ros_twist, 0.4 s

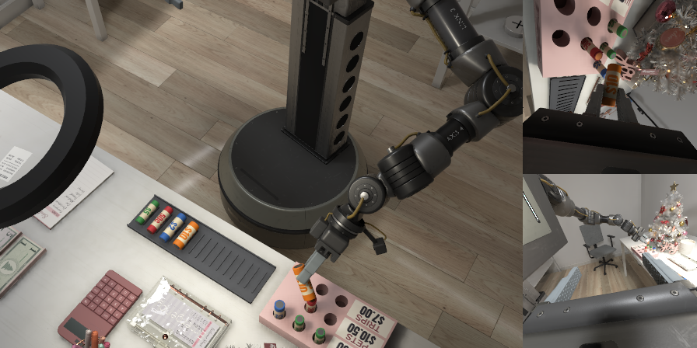R 315 -61 367, -3 99 -10, 100 4 5, 110. L 577 525 153, 73 -6 -68, 65 34 67, 24. Camera 993 811 1209, -41 -40 -82, -70 71 0

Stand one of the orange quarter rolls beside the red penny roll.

right_twist: {linear: {x: 0.000, y: 0.000, z: 0.000}, angular: {x: 0.00, y: 0.00, z: 0.00}}
right_gripper: {position: 0.110}
left_twist: {linear: {x: -0.018, y: 0.133, z: -0.013}, angular: {x: -1.54, y: 0.01, z: 0.98}}
left_gripper: {position: 0.000}
